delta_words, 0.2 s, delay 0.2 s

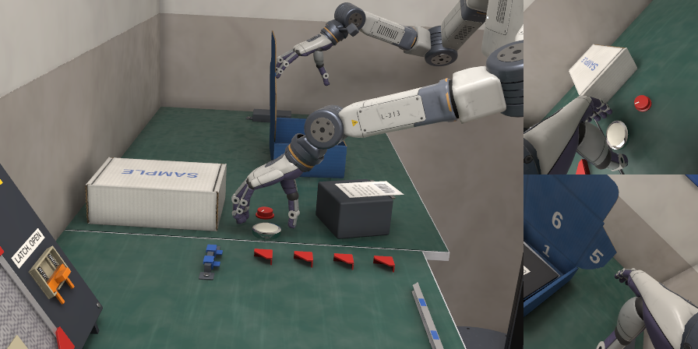R 130 359 1847, -14 99 -3, -97 -14 -18, 96, tips 15 -27 115, 21 120 116, 4 120 116, -13 121 112, -28 115 94. L 35 488 1150, 0 100 0, 96 0 -29, 79, tips 15 0 124, 21 -94 125, 4 -93 126, -12 -94 122, -27 -95 107. Camera 520, 2 33 94, 100 -5 0

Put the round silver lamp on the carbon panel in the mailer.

R right 0t500500500i500500500m500501500r500499500l500501499 L down 18 tipaway 0t500501500i500501500m500500500r500500500l500500500
